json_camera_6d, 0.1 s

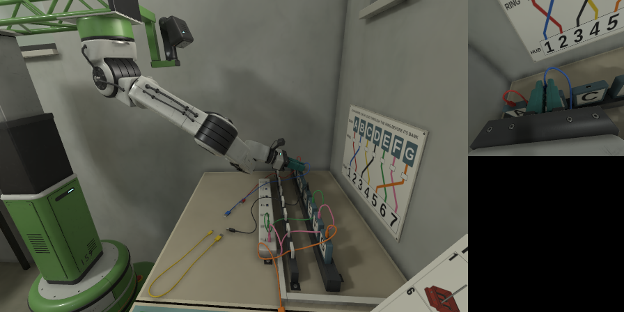R 286 45 921, 95 31 8, -10 52 -85, 10. Base. Camera 514, -6 -93 -36
{"arm": {"position": [0.286, 0.045, 0.921], "rotation": [0.307, -0.796, -0.521, -0.099, 0.518, -0.850], "gripper": 0.010}, "base": [0.000, 0.000, 0.000]}

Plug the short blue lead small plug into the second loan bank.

{"arm": {"position": [0.286, 0.049, 0.922], "rotation": [0.239, -0.837, -0.492, -0.104, 0.482, -0.870], "gripper": 0.000}, "base": [0.000, 0.000, 0.000]}
